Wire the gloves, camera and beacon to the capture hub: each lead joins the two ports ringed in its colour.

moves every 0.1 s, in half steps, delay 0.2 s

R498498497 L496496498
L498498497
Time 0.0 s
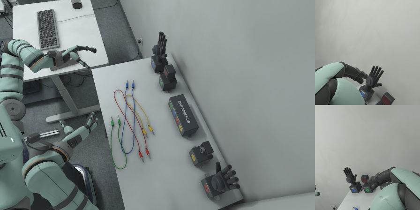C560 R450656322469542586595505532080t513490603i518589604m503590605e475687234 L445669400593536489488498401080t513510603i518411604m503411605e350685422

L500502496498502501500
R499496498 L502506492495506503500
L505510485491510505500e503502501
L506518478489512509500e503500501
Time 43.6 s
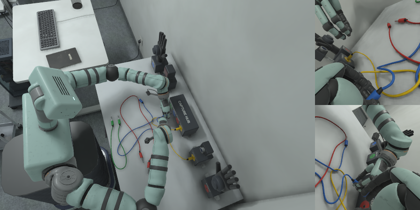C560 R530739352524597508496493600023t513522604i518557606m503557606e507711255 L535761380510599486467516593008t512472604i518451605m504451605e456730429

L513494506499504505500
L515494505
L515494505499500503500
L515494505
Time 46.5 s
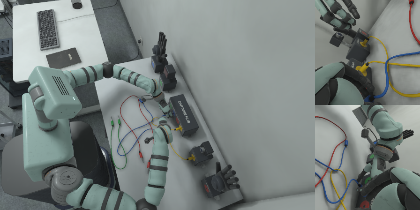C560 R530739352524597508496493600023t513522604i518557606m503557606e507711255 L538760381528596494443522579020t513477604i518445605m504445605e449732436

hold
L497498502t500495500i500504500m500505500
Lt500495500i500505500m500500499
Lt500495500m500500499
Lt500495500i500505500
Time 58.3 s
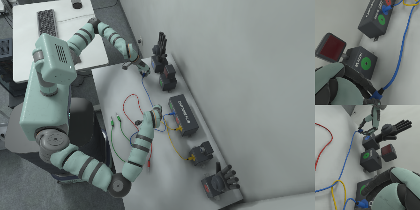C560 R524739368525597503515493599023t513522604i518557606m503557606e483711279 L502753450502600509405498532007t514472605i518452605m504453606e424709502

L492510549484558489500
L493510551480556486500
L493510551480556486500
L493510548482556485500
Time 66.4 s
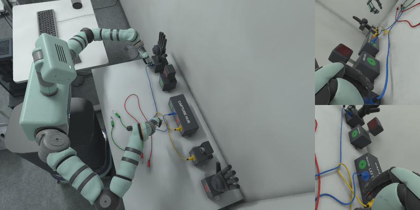C560 R520744348520598500561488578023t513522604i518557606m503557606e469708261 L507757474533592481444535575024t513479604i517442605m503442606e409729503

R484522426508554502500 L473466497
R484524426510556501500 L464458491
R483526429510556501500 L456454489
R483524431509552499500 L452456486e457454509
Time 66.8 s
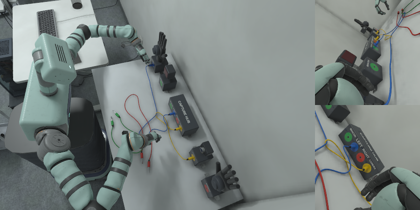C560 R516749331517599499588485545023t513522604i518557606m503557606e459706252 L502750473533592481444535575024t513479604i518443605m503442606e403723505

R484522437509548499500 L452462486e457458507
R489516453507538500500 L463472489e467470503
R493510469503524501500 L477482493
R496502486500512500500 L487490498
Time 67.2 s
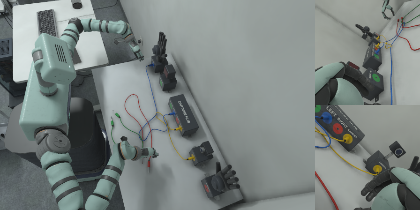C560 R513754317517599501598483507023t513522604i518557606m503557606e451704247 L492741470533592482444535575024t513479604i518443605m503442606e394714506

R499500498
hold
hold
hold
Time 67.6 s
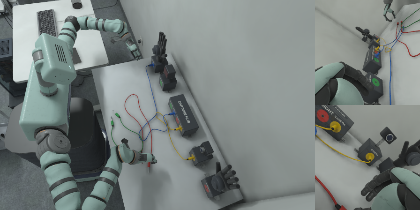C560 R512756313517598500598483499023t513522604i518557606m503557606e451704247 L490739469533592481444535575024t513479604i518443605m503442606e393714506

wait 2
R499496505
hold
R499498503
hold
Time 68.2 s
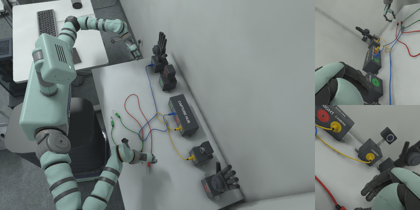C560 R512755314517599500599483499023t513522604i518557606m503557606e451704247 L490739469533592481444535575024t513479604i518443605m503442606e393714506

hold
R500510500500500507500
R504524500499500514500
R506536499501500521500
R506544499502500522500
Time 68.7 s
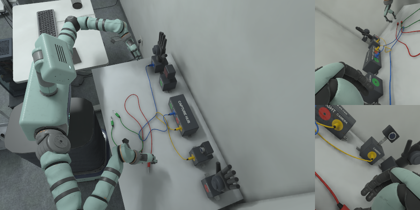C560 R513759313512599500599488499023t513522604i518557606m503557606e452705248 L490739469533592481444535575024t513479604i518443605m503442606e393714506

R504538500499502514500
R502528499500502507500
R498518501499500503500
R499508503
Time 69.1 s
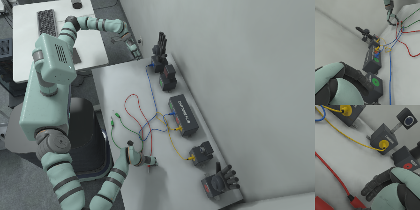C560 R513767313500600500600500499023t513522604i518557606m503557606e455709249 L490739469533592481444535575024t513479604i518443605m503442606e393714506

R499502503
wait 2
Rt500505500i500495500m500495500
hold
Ri500494500m500494500
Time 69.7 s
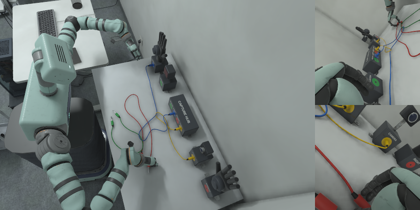C560 R513769313500600500600500499022t513522604i517557605m503557605e455710249 L490739469533592481444535575024t513479604i518443605m503442606e393714506

R498498501t500504500i500494500m500494500
Rt500504500i500494500m500494500
Rt500499500i500493500m500499500
R499500503t500505498i500496498m500498498
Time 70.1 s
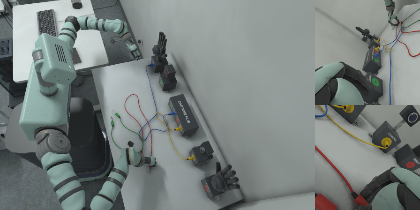C560 R513769313500600500600500499011t513527605i517551606m503550606e455710249 L490739469533592481444535575024t513479604i518443605m503442606e393714506

R499498503t501514495i500492496m500496497
R498490501t502521492i499489495m500494497
R498478501t502521492i499489495
R499460503m501494498
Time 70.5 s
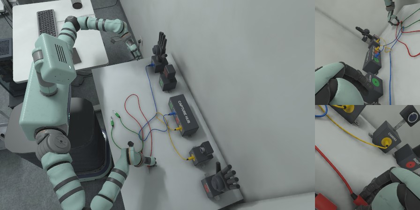C560 R513768313500600500600500499009t513527604i518549605m503549605e455710249 L490739469533592481444535575024t513479604i518443605m503442606e393714506

R499446503t502519493i500488495
R498442501
R499444503m500493497
R499456503
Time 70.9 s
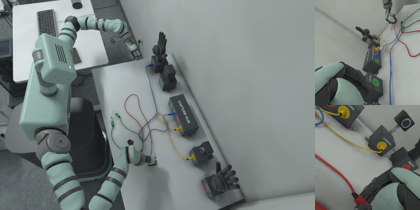C560 R513759313500600500600500499008t513528604i518549605m504549605e454704249 L490739469533592481444535575024t513479604i518443605m503442606e393714506

R499470503
R500484500
hold
hold
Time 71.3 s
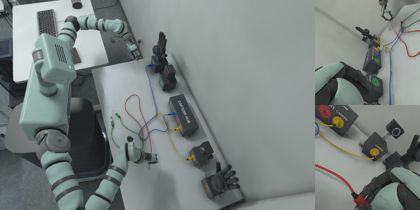C560 R513751313500600500600500499008t513528604i518549605m504549605e453701249 L490739469533592481444535575024t513479604i518443605m503442606e393714506

hold
B499498503
B495491512
B490482525
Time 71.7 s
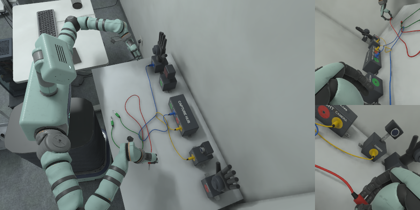C560 R514751313500600500600500499008t513528604i518549605m503549605e454701248 L489739469533592481444535575024t513479604i518443605m503442606e392714506

B486473538
B482465549
B478458558
B476453565
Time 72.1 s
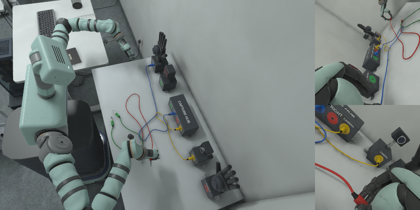C560 R515751318500600499599500510008t513528604i518549605m503549605e462700245 L473740470535592485436536568024t513479604i518443605m503442606e372713495

B475451570
B475450572
B476450572
B477452569
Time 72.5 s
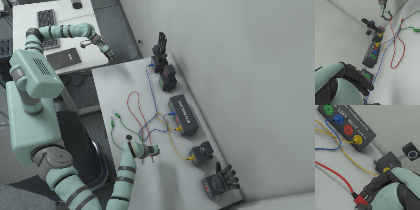C560 R516751323500600499595500531008t513528604i518549605m503549605e480701242 L443739464538592493423535553024t513479604i518443605m503442606e339714467

B478457563
B480462555
B484469546
B488477535
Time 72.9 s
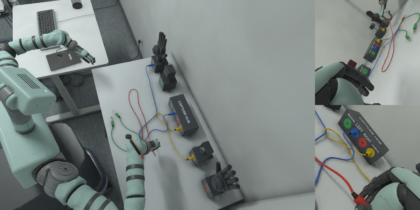C560 R516751330500600500587500549008t513528604i518549605m503549605e496701244 L417739453538592500414535537024t513479604i518443605m503442606e314714436

B492486521
B496494508
hold
hold
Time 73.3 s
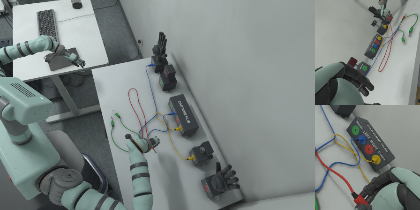C560 R516752332500600500583501556008t513528604i518549605m503549605e502701245 L408739448538592503411535530024t513479604i518443605m503442606e306714423

hold
hold
hold
R503498505501492497500
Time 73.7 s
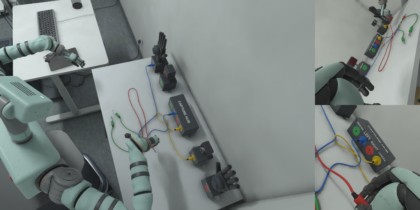C560 R515751332500600499583500556008t513528604i518549605m503549605e502701245 L407740448538592503411535530024t513479604i518443605m503442606e306714423

R508498518502480492500
R516500530503466489500t503519493
R521500539505454485500
R525500546506446483500
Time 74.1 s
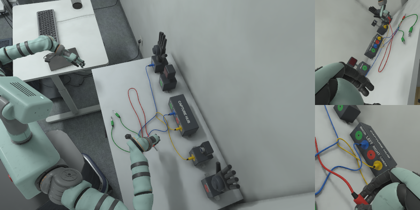C560 R518752337505600501574496567008t513528604i518549605m503549605e503702245 L408740448538592503411535530024t513479604i518443605m503442606e306714423

R527500549505442481500
R527504549505442485500
R528506551506440490500
R530510552503440498500
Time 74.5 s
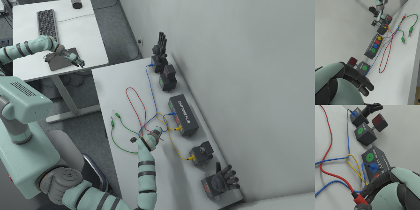C560 R524753348515598508538486592008t513528604i518549605m503549605e504708249 L408739448538592503411535530024t513479604i518443605m503442606e306713423

R533512552502440503500
R533512552501440506500
R533512552501444506500
R533514543501454506500
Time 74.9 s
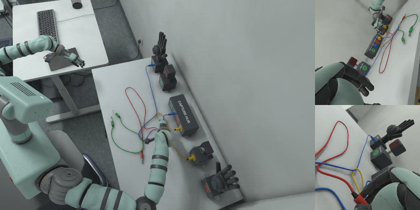C560 R531756360507599515493485599008t513528604i518549605m503549605e508715262 L408739448538592503411535530024t513479604i518443605m503442606e306713423

R530516531500468504500
R522512517501482502500
R514508508
R507504500
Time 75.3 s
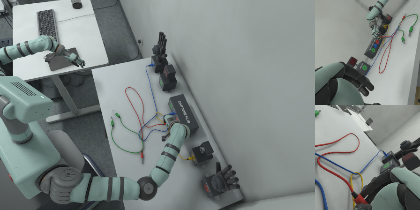C560 R538760368499599517468484593008t513528604i518549605m503549605e508722279 L408740448538592503411535530024t513479604i518443605m503442606e306713423

hold
hold
hold
hold
hold
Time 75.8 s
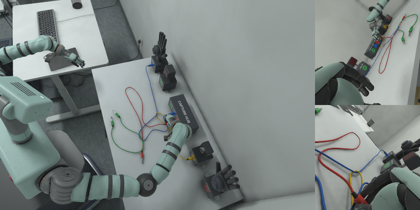C560 R539761368499599517468484593008t513528604i518549605m503549605e508722280 L408740448538592503411535530024t513479604i518443605m503442606e306714423

R500496496
hold
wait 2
R504496500500496500500
R509496504499492503500
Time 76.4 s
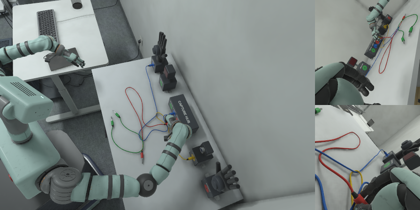C560 R539760368499599517468484593008t513528604i518549605m503549605e508722280 L408740448538592503411535530024t513479604i518443605m503442606e306714423

R513496506499494503500
R516496507498494501500
R517496506
R516498504
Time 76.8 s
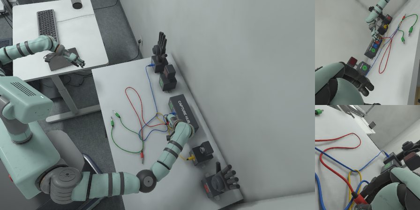C560 R542760369497599516464484592008t513528604i518549605m503549605e508721287 L408740448538592503411535530024t513479604i518443605m503442606e306713423

R515496503
R514496504
R511496503
R510498501
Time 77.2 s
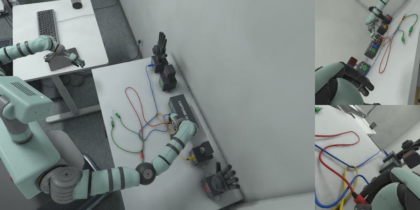C560 R545760371496599516463484591008t514528604i518549605m504549605e507720293 L408739448538592503412535530024t513479604i518443605m503442606e306713423

Rt500519493i499487495
hold
hold
R500496496502502499500t500510497i499493498m500497499
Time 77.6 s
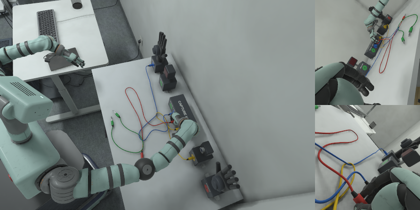C560 R547760372497599516463484591008t515528604i519549605m504549605e506720295 L407740448538592503412535530024t513479604i518443605m503442606e306714423

R498496497502506499500t500499500i499500500m500499500
R498498497502512496500i500501500m500501500
R495498496505518492500t500499500i500502500m500502500
R490498494507526489500t500499500i500502500
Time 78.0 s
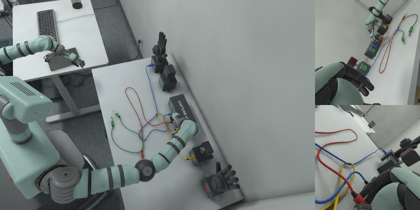C560 R547760372498599516466484593011t514526605i518550606m504549606e507721291 L408740448538592503412535530024t513479604i518443605m503442606e306714423

R486496492509532488500t500498500i500503500m500502500
R483496491510528489500t500497499i500503499m500503499
R483498491507522491500t500498500i500502500m500503499
R483500491505518492500t500499500i500502500
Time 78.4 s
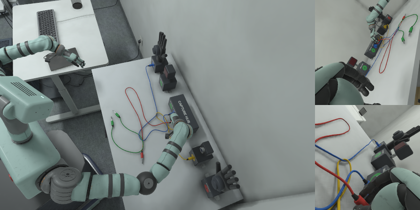C560 R545760371510597520484481597015t514524605i518553606m503553606e508722276 L408739448538592503412535530024t513479604i518443605m503442606e306714423

R483500491506516494500t499500500e500488472
R489498493503510498500
Ri499501500
R499498498500500500500
